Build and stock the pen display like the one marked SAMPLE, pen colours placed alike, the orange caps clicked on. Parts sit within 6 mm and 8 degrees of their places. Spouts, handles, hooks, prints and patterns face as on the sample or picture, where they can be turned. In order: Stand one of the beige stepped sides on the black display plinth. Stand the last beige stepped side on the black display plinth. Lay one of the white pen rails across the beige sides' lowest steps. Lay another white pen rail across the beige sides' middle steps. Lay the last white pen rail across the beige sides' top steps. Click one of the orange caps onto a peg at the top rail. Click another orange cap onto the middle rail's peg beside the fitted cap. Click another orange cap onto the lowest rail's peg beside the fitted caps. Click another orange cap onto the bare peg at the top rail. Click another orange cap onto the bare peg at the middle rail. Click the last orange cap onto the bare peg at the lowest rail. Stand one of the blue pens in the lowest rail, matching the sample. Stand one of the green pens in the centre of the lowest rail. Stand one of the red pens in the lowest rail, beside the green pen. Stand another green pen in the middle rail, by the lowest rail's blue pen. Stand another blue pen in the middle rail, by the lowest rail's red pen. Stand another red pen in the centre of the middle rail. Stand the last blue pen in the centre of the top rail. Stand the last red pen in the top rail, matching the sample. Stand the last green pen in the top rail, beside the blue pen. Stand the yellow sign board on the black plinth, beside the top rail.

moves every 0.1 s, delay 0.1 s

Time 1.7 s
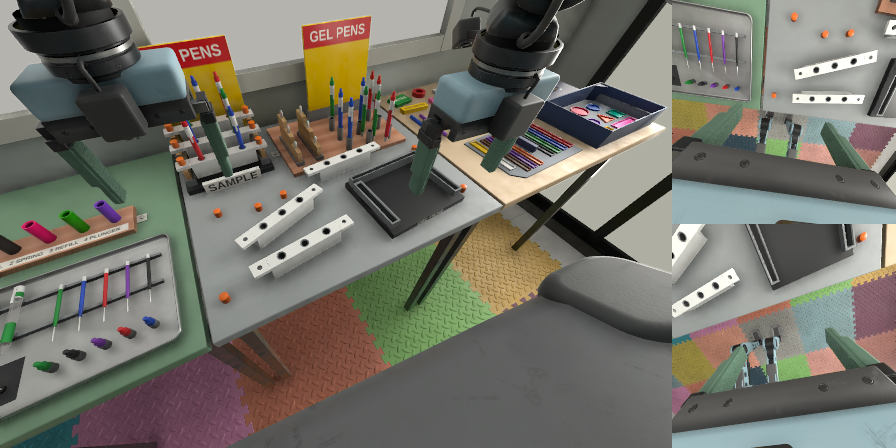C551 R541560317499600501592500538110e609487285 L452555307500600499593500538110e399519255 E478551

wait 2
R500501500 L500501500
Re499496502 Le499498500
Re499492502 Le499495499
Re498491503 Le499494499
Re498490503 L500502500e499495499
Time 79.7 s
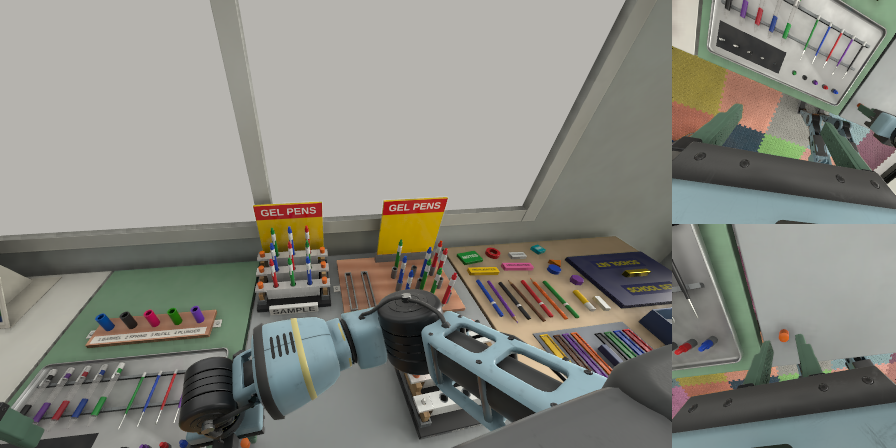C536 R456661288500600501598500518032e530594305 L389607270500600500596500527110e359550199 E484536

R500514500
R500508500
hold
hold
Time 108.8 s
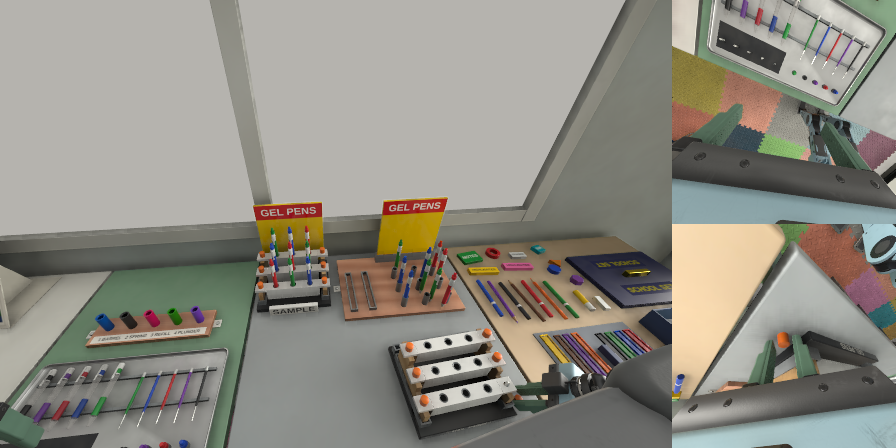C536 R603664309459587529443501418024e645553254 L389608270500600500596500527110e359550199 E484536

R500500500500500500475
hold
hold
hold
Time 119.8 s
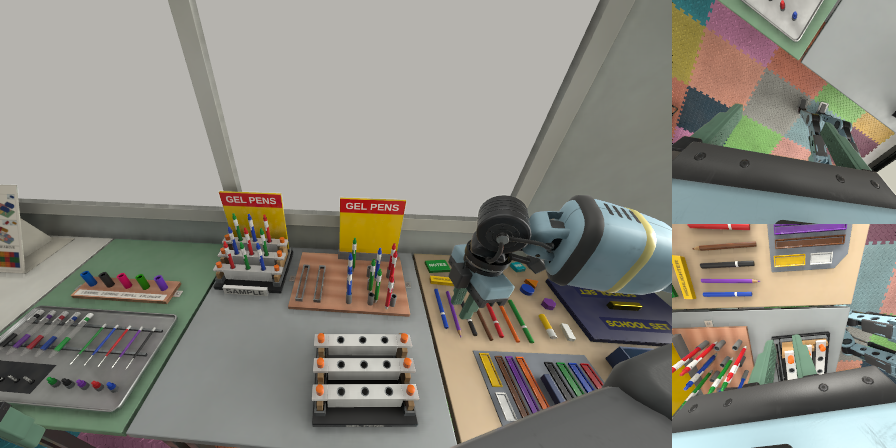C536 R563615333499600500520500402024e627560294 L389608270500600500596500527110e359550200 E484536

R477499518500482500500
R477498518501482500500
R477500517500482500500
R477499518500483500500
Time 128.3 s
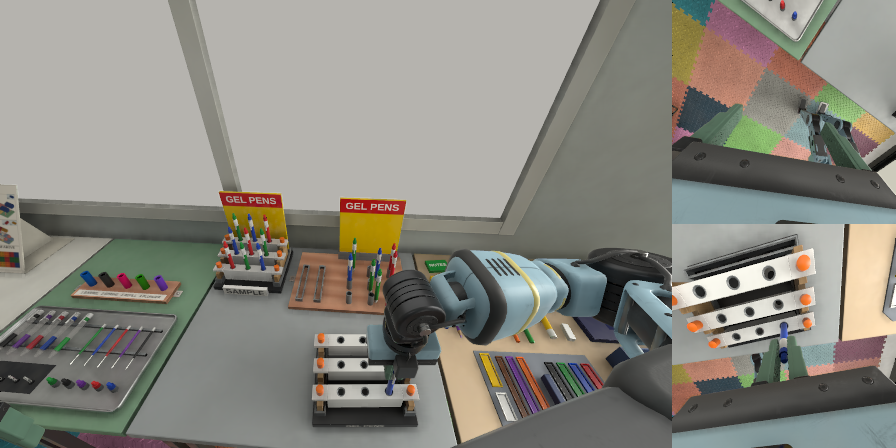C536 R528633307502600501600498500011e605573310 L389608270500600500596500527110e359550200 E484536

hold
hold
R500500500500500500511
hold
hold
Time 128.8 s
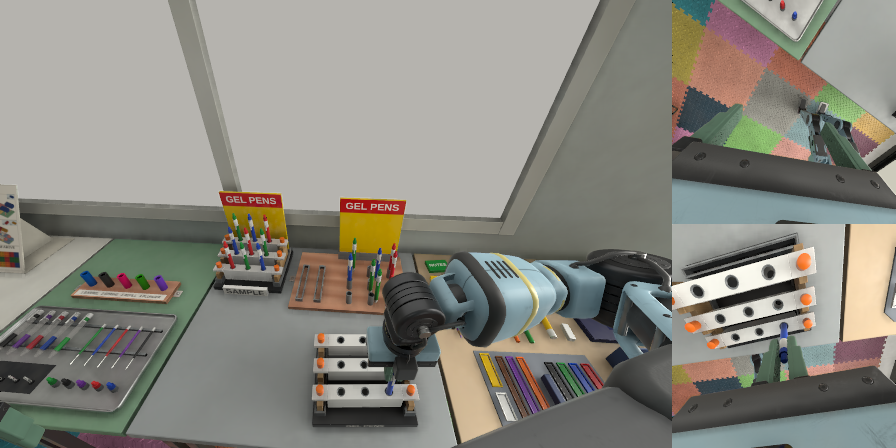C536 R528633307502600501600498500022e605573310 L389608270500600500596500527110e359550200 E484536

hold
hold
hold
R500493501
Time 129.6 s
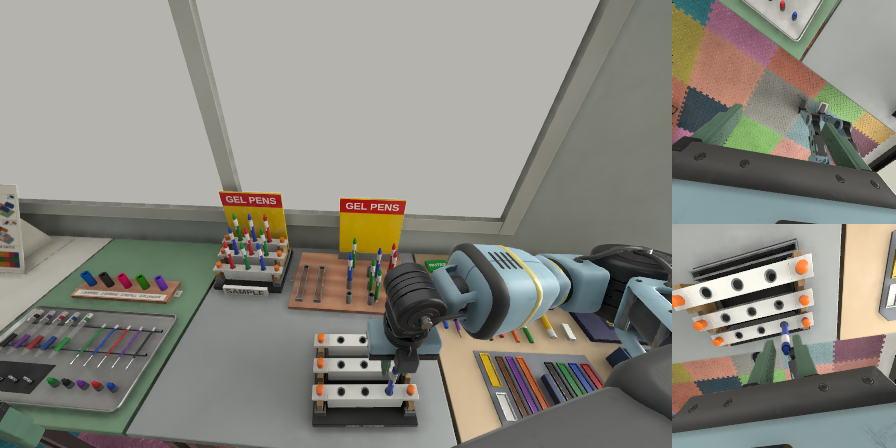C536 R528627310501600501600499500025e605570311 L389608270500600500596500527110e359550200 E484536

R499494545502498500500
R499497551503498501500
R499499552503498501500e494493505
R499499553503498500500
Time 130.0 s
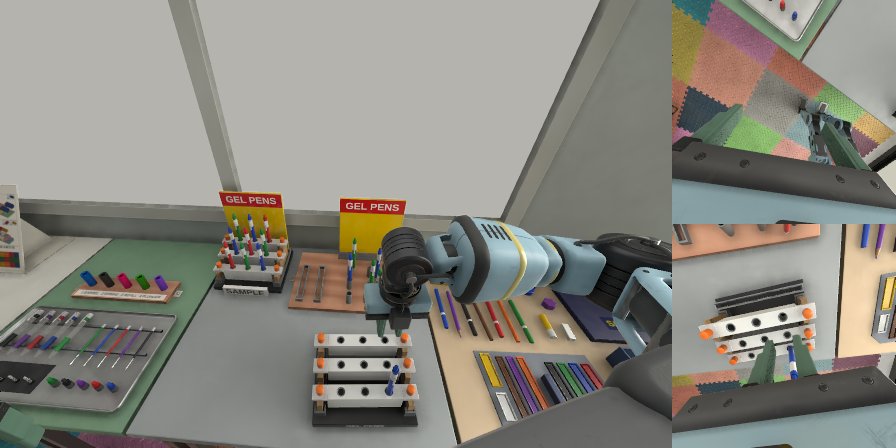C536 R528624330500600505600499503025e603567312 L389608270500600500596500527110e359550200 E484536

R500499553504498500500
R499500553504498500500
R500499553504498500500
R499499552504497501500
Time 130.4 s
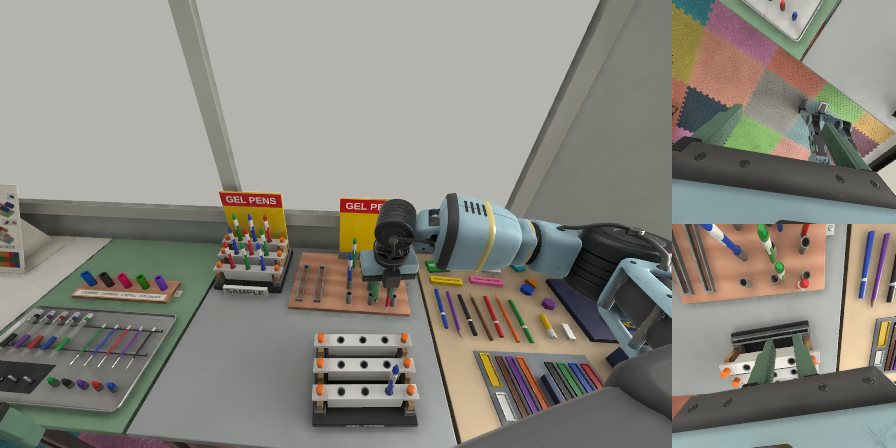C536 R528624353500600509600499506025e596566316 L389608270500600500596500527110e359550200 E484536

R499499552504497501500
R499499547503498500500
R499499539503499500500
R500500527
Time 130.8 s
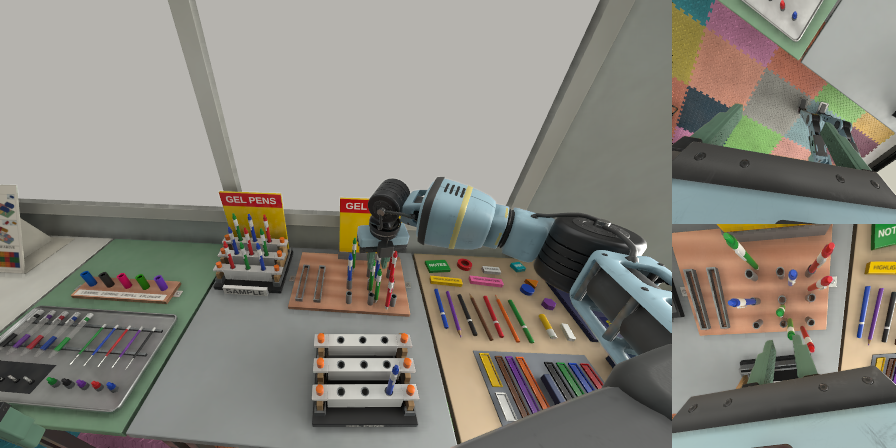C536 R528623375499599513600500510025e587565320 L389608270500600500596500527110e359550200 E484536

R500500515
R499500506501499500500
R500500502
R500500500
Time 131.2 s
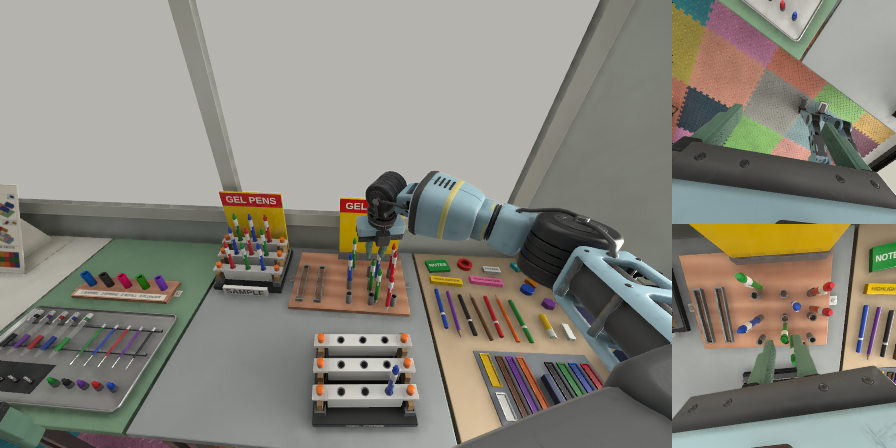C536 R527623381499599514599500511025e585565320 L389608270500600500596500527110e359550200 E484536

hold
hold
hold
R500508499500503500500
R499516499500505500500
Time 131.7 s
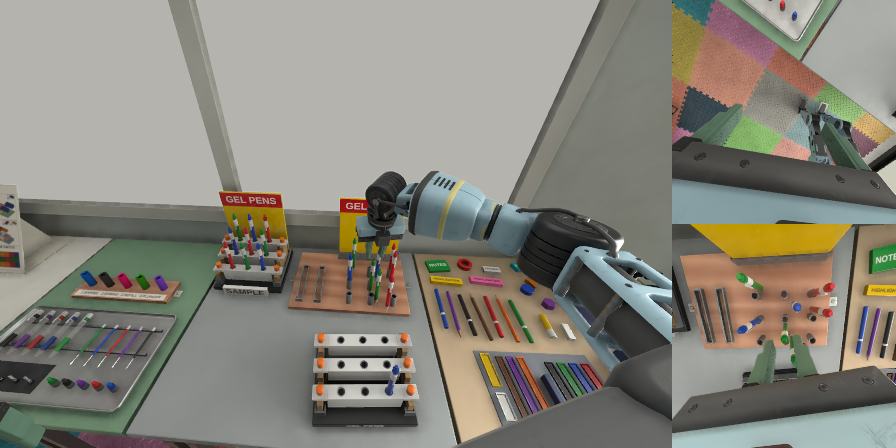C536 R528624381499599515599500510025e585565320 L389608270500600500596500527110e359550200 E484536

R499523499500504500500
R500524500500503500500
R501519500
R500512500
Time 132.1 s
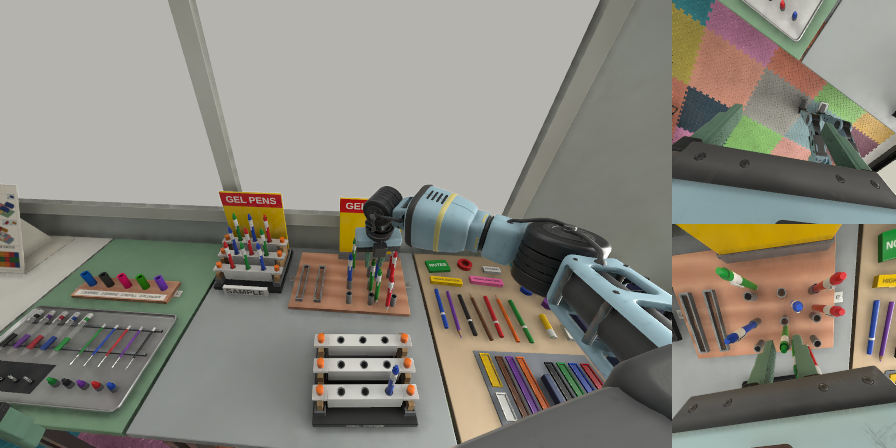C536 R527633380500599514600499504025e583569320 L389608270500600500596500527110e359550200 E484536

R500506500
hold
hold
R500500500500500500483
hold
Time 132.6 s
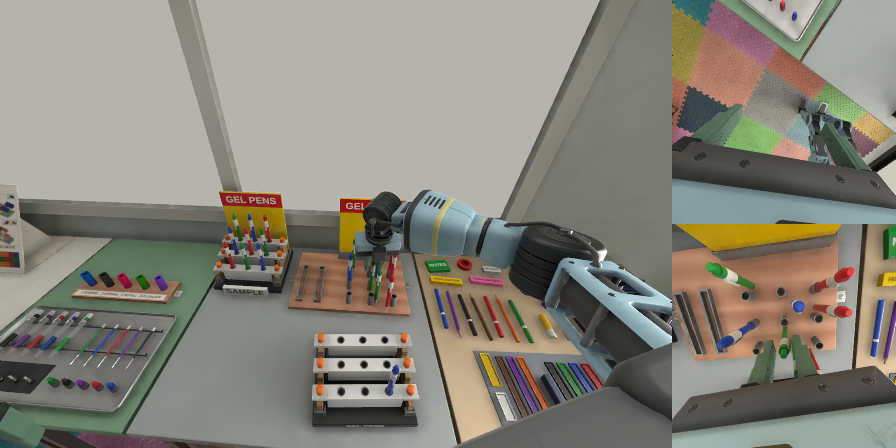C536 R527636380500599515600499504025e583570320 L389608270500600500596500527110e359550200 E484536

hold
hold
hold
hold
R500493500
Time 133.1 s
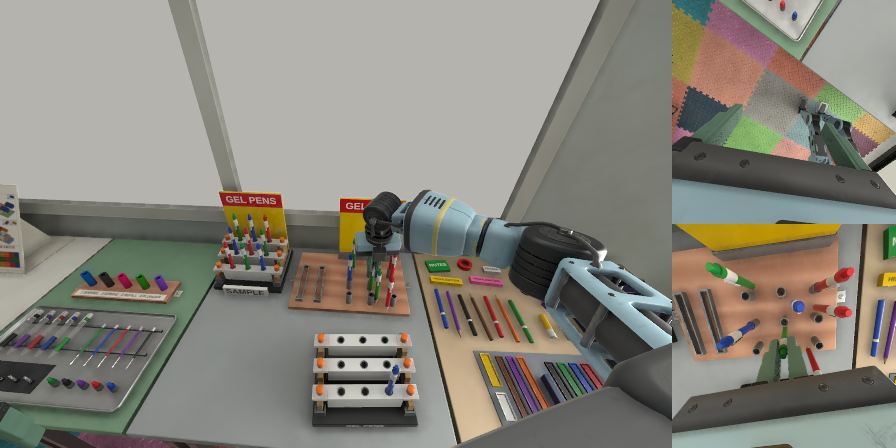C536 R527636380500599515600499504011e583570320 L389608270500600500596500527110e359550200 E484536

R500484500
R500472500
R500464498
R497460492
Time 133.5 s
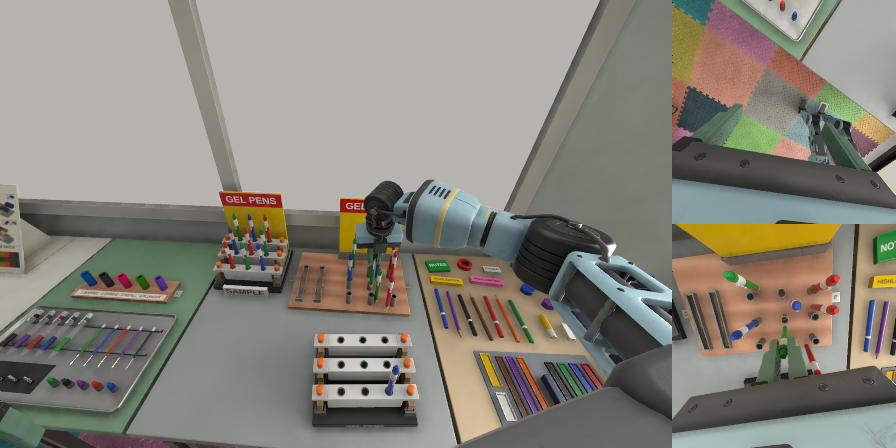C536 R527624380500599515600499504011e585565320 L389608270500600500596500527110e359550200 E484536

R493462483
R488473470
R484484459500501500500
R482492453
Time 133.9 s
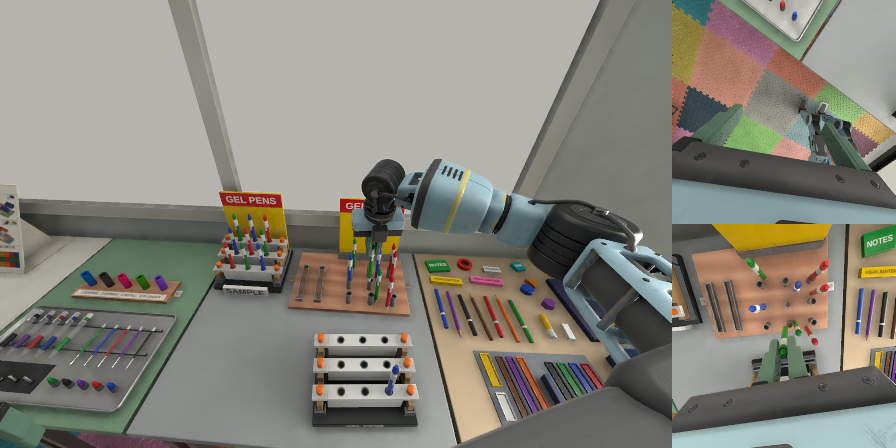C536 R522612368500599515600500504011e589561320 L389608270500600500596500527110e359550200 E484536

R483496452499501500500
R485498451
R488498450
R491498449
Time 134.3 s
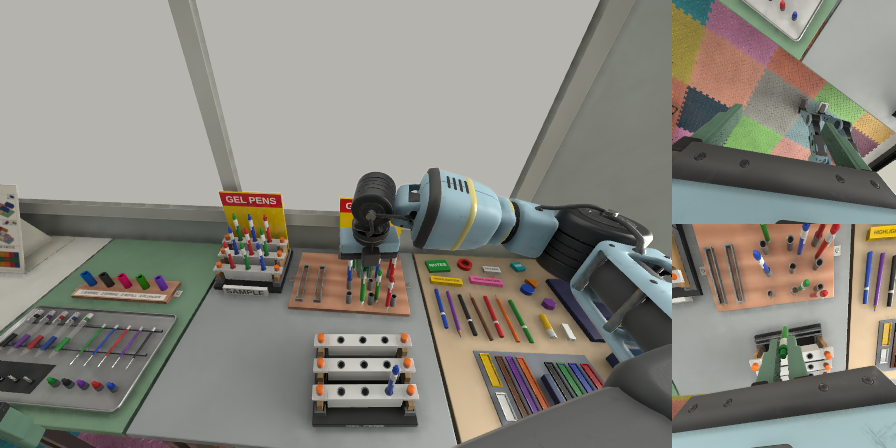C536 R516610346500599515600500503011e590562319 L389608270500600500596500527110e359550200 E484536

R495498449499501500500e503499499
R499498449
R502499449499501500500
R503505450
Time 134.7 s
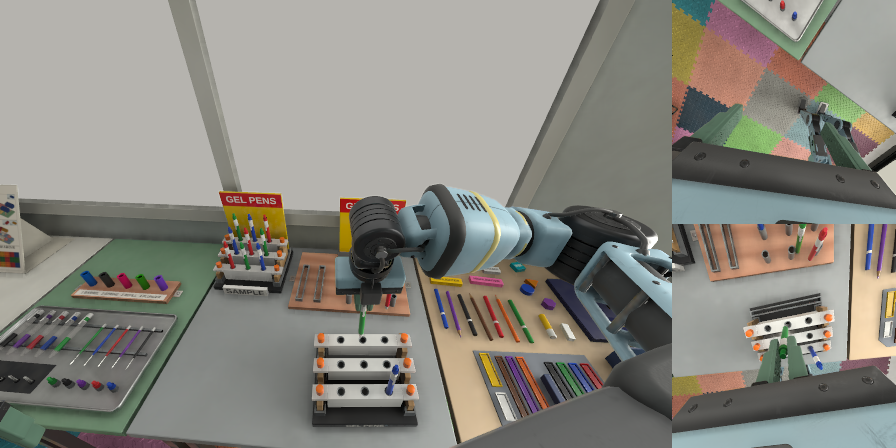C536 R515609323500599515600500502011e592562319 L389608270500600500596500527110e359550200 E484536

R503511455500501500500
R502520466
R501525479
R501522490499500500500
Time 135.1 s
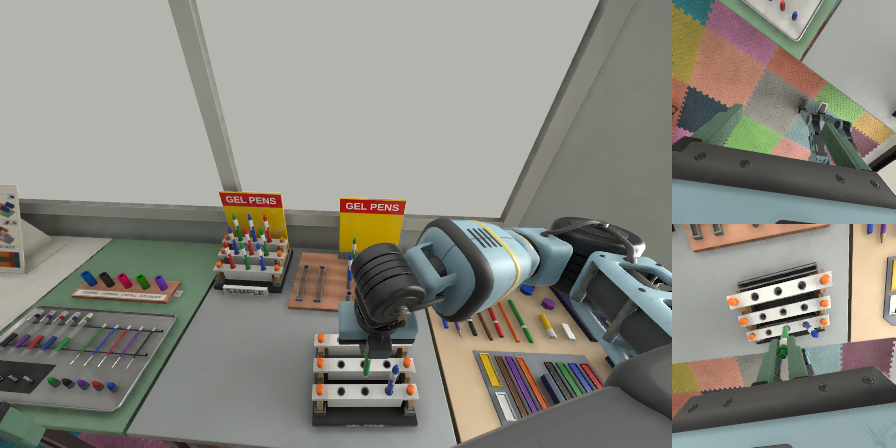C536 R516616309500599515600500501011e591566318 L389608271500600500596500527110e359550200 E484536

R500514497
R500506500
hold
hold
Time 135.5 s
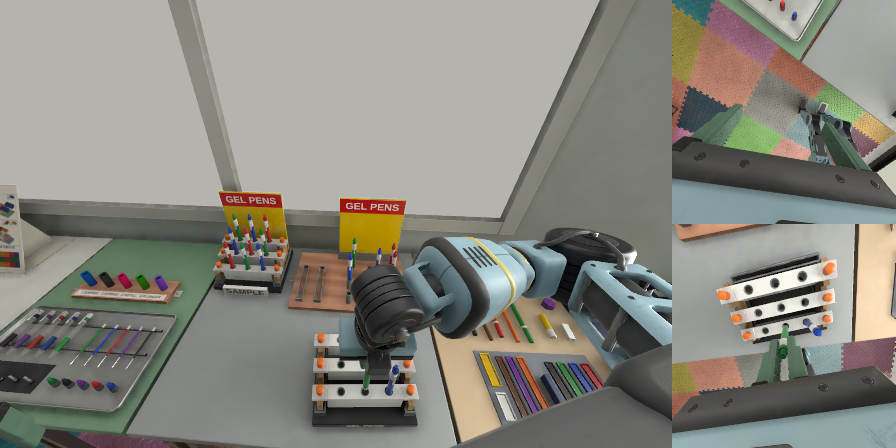C536 R516621307500599515600500501011e591570317 L389608271500600500596500527110e359550200 E484536

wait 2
R500506500500501500500
R500512500500502501500
R500514500
R500514500
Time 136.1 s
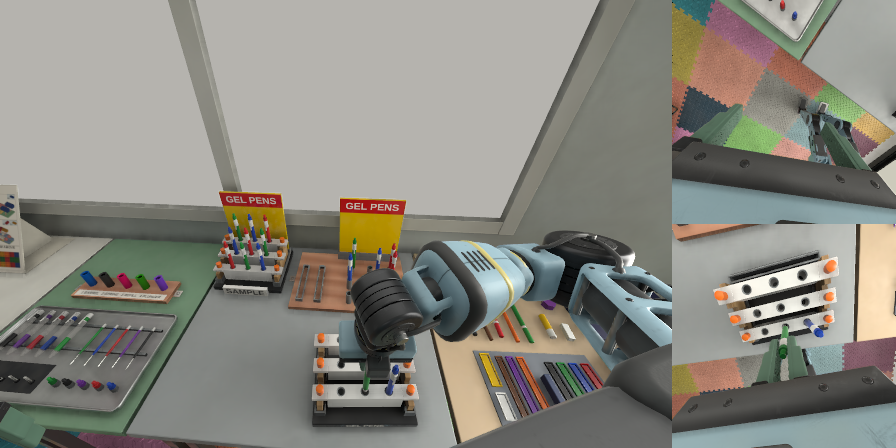C536 R516624307500599514600500499011e591572317 L389608270500600500596500527110e359550200 E484536

R500515500
R499515499
R500513499
R500509500
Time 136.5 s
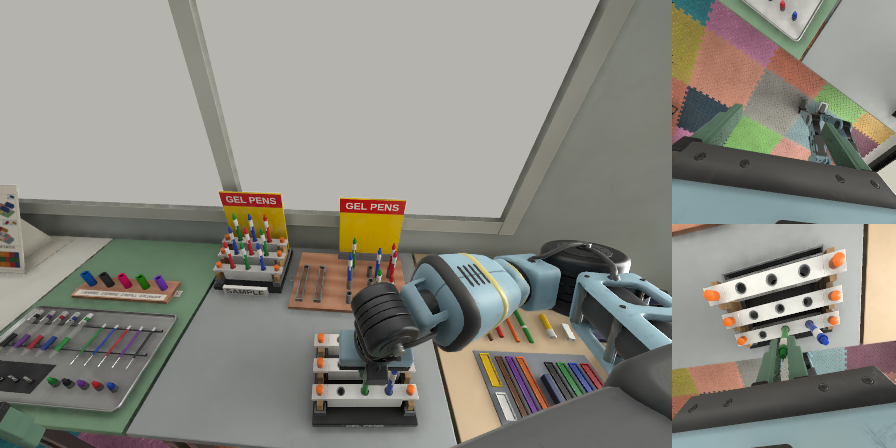C536 R516630307500599514600500499011e591575316 L389608270500600500596500527110e359550200 E484536

R500505500
hold
R500500500
hold
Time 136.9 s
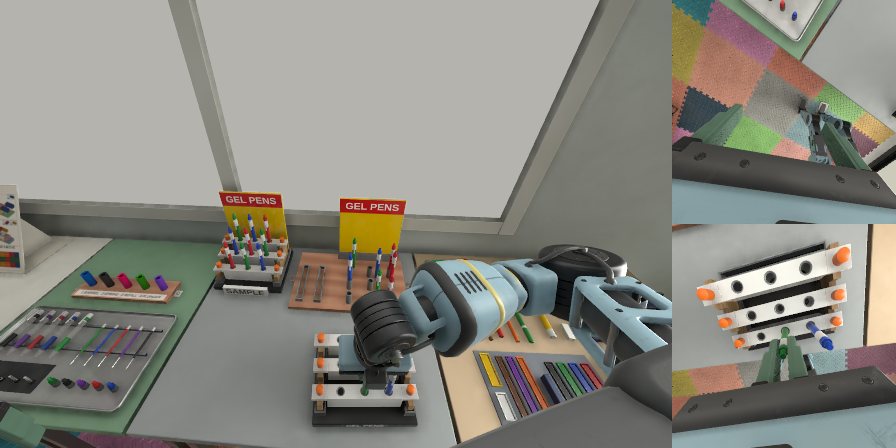C536 R516633307500599515600500499011e591576315 L389608271500600500596500527110e359550200 E484536

hold
R500500500500500500511
hold
hold
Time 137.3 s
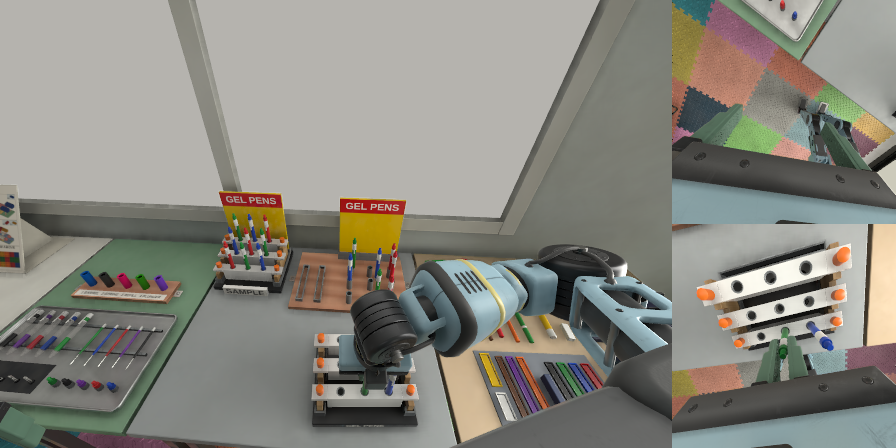C536 R516633307500599515600500499018e591576315 L389608270500600500596500527110e359550200 E484536

hold
hold
hold
hold
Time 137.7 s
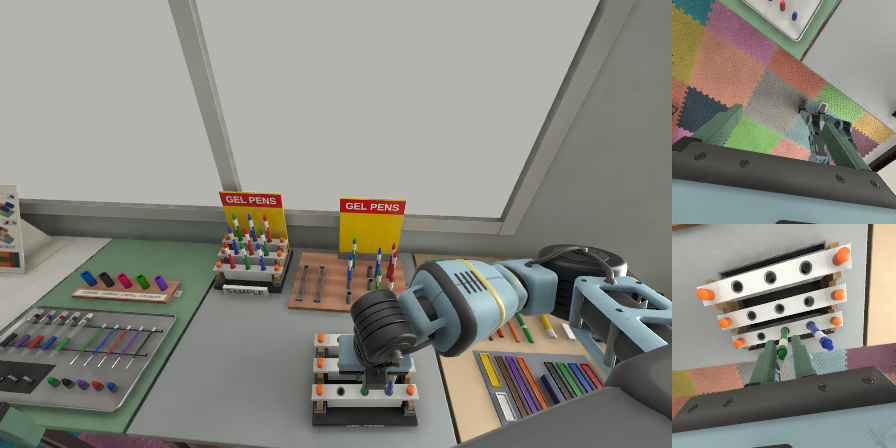C536 R516633307500599515600500499022e591576315 L389608270500600500596500527110e359550200 E484536

hold
hold
hold
hold
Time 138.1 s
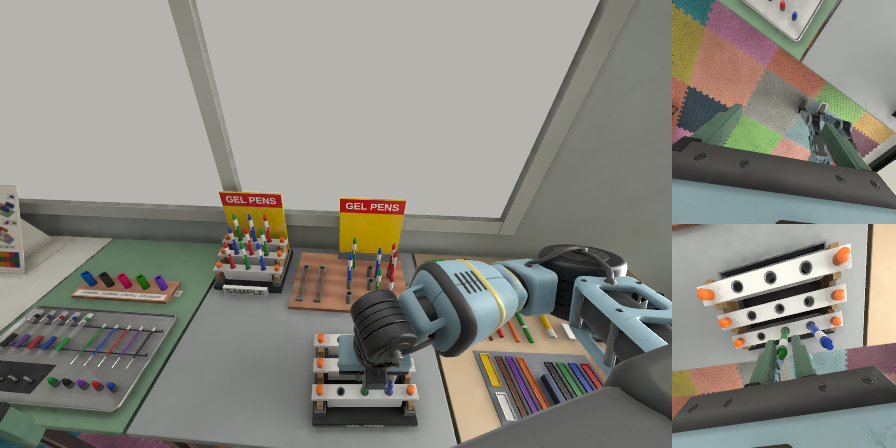C536 R516633307500599515600500499022e591576315 L389608270500600500596500527110e359550200 E484536

hold
R500493500
R501485501500500500503
R503478508500499500500
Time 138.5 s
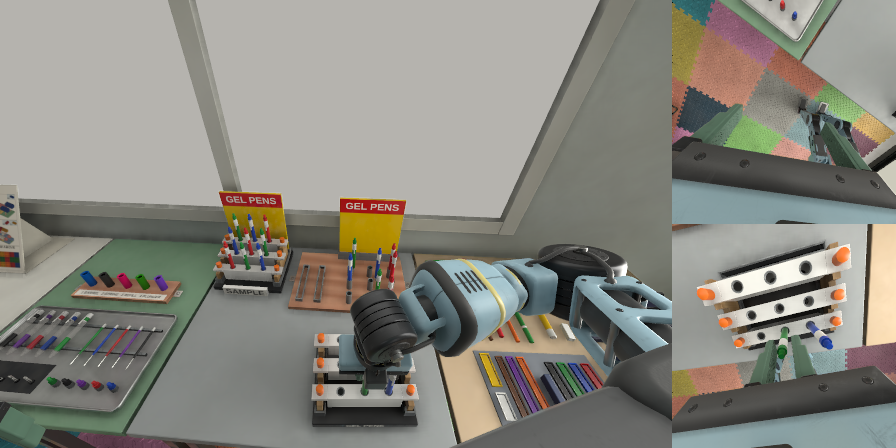C536 R516631307500599515600500499022e592574316 L389608270500600500596500527110e359550200 E484536

R506475516500498500500
R511482529500497500500
R516491542500496499500
R518497548500495499500
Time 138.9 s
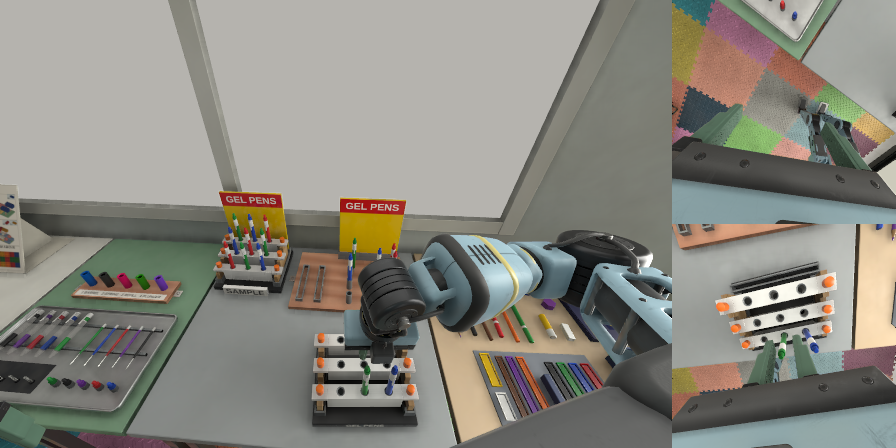C536 R520622317499599515600500503025e598568315 L389608271500600500596500527110e359550200 E484536

R519500549500495500500
R519502550500495500500
R519502550500495500500
R519502550501495500500e505493498
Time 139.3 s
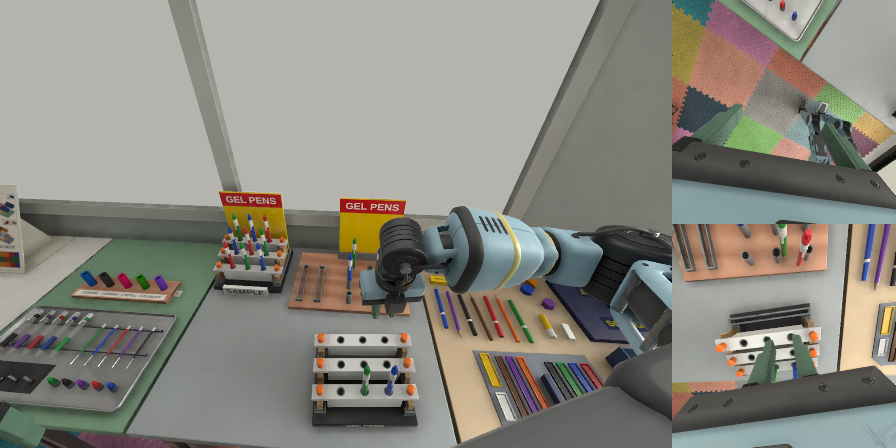C536 R528622339499599514599500510025e604565312 L389608270500600500596500527110e359550200 E484536

R518502548501495500500e502494500
R516502544501496500500e499497502
R514502537501496500500
R510501526
